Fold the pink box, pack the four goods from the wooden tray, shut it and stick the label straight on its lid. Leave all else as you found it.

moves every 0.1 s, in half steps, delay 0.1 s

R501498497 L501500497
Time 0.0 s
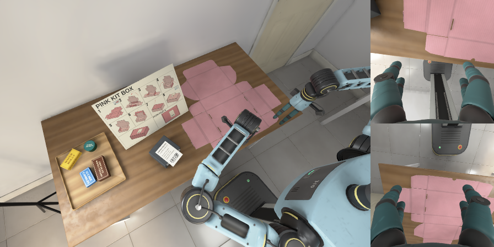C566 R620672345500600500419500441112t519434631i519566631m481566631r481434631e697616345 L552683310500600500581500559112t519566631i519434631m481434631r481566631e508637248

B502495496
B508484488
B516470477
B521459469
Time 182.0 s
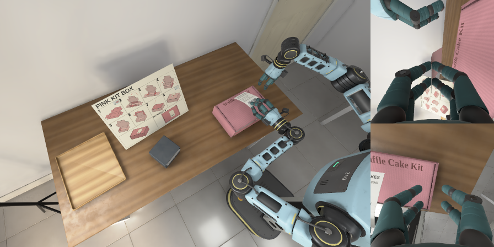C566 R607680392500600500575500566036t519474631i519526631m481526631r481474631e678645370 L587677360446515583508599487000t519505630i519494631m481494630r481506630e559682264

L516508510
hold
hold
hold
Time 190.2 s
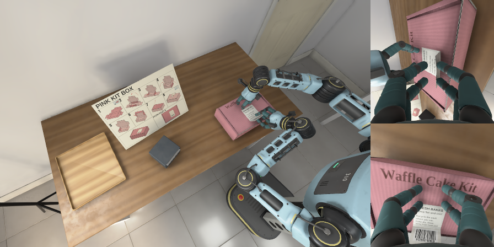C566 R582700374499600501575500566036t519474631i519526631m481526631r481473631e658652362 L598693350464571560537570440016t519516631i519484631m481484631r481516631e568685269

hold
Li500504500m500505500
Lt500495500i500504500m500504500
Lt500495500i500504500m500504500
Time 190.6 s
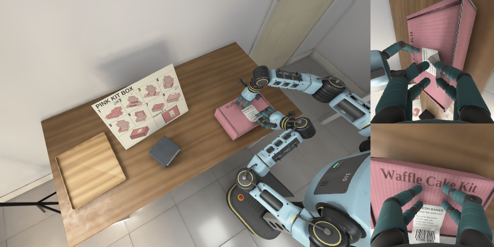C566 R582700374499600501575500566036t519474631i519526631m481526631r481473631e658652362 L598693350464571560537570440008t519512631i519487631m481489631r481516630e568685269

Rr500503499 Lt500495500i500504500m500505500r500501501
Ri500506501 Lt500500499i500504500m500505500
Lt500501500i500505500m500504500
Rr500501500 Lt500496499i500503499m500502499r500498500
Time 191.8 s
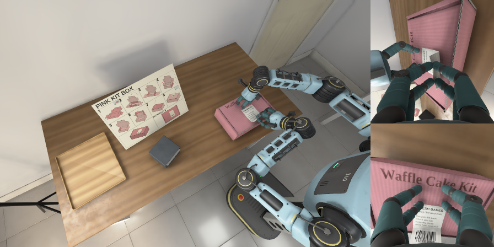C566 R582700374499600501575500566036t519474631i519526631m481526631r481474631e658652362 L598693350464571560537570440000t519507630i519494629m481497629r481512630e568685269

hold
Rt500500501 L498494501
L497488504
L496482506
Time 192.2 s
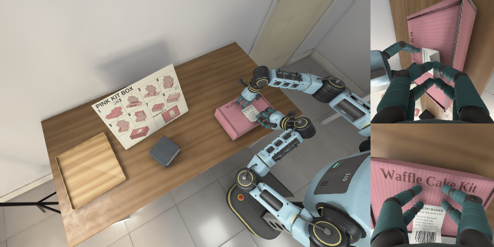C566 R582700374499600501575500566036t519474631i519526631m481526631r481474631e658652362 L598693350464571560537570440000t519506630i519494629m481497629r481512629e568685269

Ri500506502 L495480509
L494476510
L494474510
L493474512
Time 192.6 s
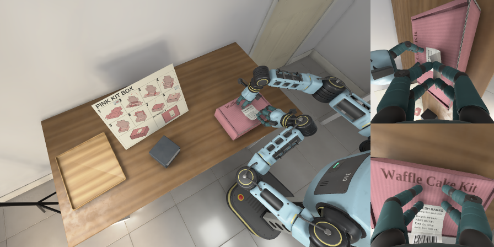C566 R582700374499600501575500566036t519474631i519526631m481526631r481474631e658652362 L597689351464571560537570439000t519506630i519494629m481497629r481512629e568684271

L493474512
L491474513
L493474512
L495482509
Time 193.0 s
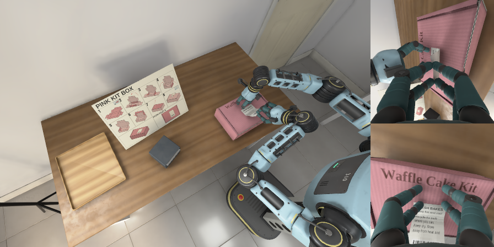C566 R582700374499600501575500566036t519474631i519526631m481526631r481474631e658652362 L596685353464571560537570439000t519506630i519494629m481497629r481512629e568682272

L498490505
Rr500500501
Rt500500499
hold
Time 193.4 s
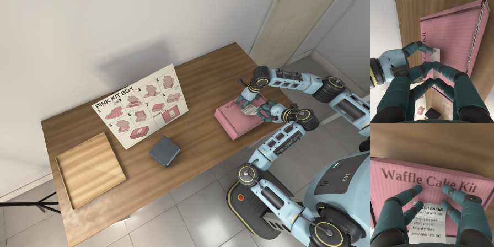C566 R582700374499600501575500566036t519474632i519526631m481526631r481474631e658652362 L596683354464571560537570439000t519506630i519494629m481497629r481512629e568680274

Rr500499501
R503506501 L500498500
R505494502 L500494500
R504482505i500506501 L499488503
R500470509 L498484505
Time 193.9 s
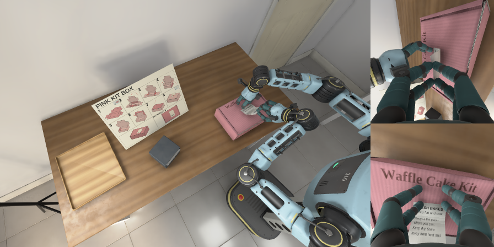C566 R582700375500600501575500566036t519474631i519527632m481526631r481474631e658652362 L596683354464571560537570440000t519506630i519494629m481497629r481512629e568680274

R493462517i500500499 L495480509
R484464526i500496499r500501500 L492480511
R478472533i500495499 L486482518
R475480536 L483486524
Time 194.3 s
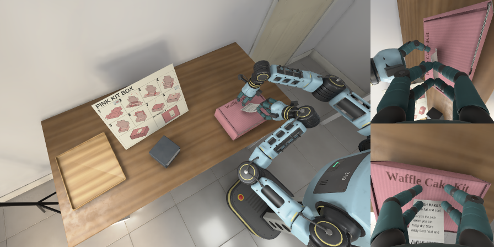C566 R581695378500600500575500566040t519474631i519530632m481526631r481473632e656650361 L595680356464571560537570439000t519506630i519494629m481497629r481512629e569679275

R477486535 L482492527
R480492532 L484498526
R486494522 L485504523
L485506520
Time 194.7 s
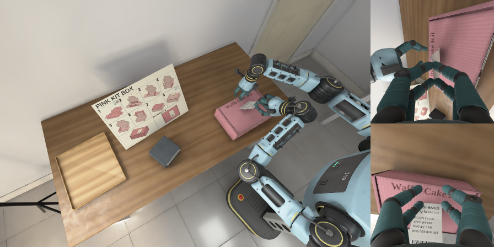C566 R577693384500600499575500566036t519474631i519527631m481526631r481474632e648646356 L592679360464571560537570439000t519506630i519494629m481497629r481512629e569677276

L490508516
L494508512
L496506506
hold
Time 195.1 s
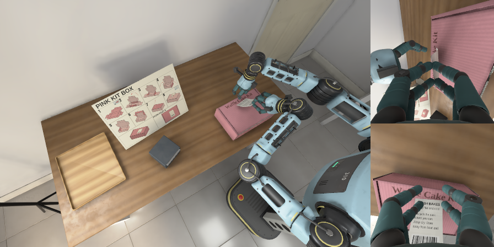C566 R576692386500600500575500566036t519474631i519526631m481526631r481474632e646645354 L590680364464571560537570439000t519506630i519494629m481498629r481512629e569676277

hold
hold
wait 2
R504500498
R505500497 L502498495e496494500
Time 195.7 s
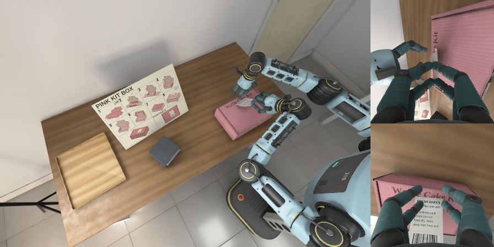C566 R576692386500600500575500566036t519474631i519526631m481526631r481474632e646645354 L590680364464571560537570439000t519506630i519494629m481498629r481512629e569676277

hold
hold
hold
hold
L504500494499506503500
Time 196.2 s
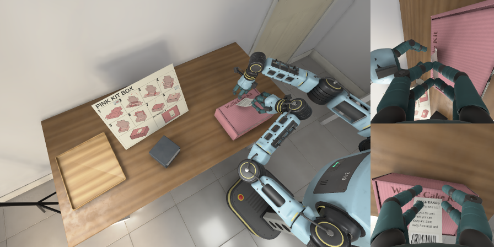C566 R576692386500600500575500566036t519474631i519526631m481526631r481474632e647645355 L590680364464571560537570439000t519506630i519494629m481498629r481512629e568676277

L506500490498512505500
L510506484495518509500
L514512478495518509500
R505498491 L516520472496516506500i501504499m501503499r501496498
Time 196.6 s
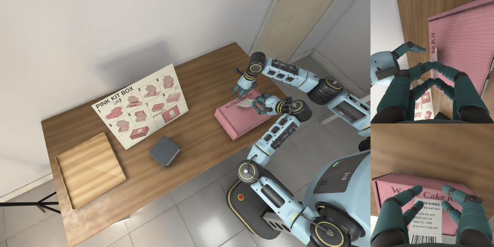C566 R576692386500600500575500566036t519474631i519526631m481526631r481474632e647645355 L591681363465571562531571436000t519506630i519494629m481498629r481512629e567676276

R508498485 L516526470497512504500
R515498477 L516534470
R521500470 L516538472
R526502461 L515540475
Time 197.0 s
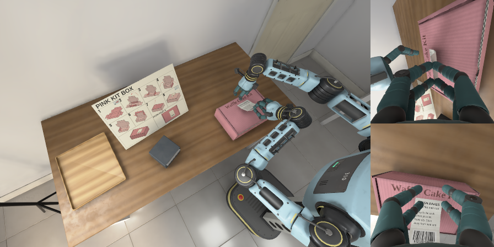C566 R578692384500600500575500566036t519474631i519526631m481526631r481474632e649646357 L593685358468571563525570433000t519506630i519493630m481498629r481511629e566679272

R527502456 L514542478
R528506453 L511540481
R527508456e532508520 L510536484
R525510459e528508516 L506530488i501505498m501503499r501496499
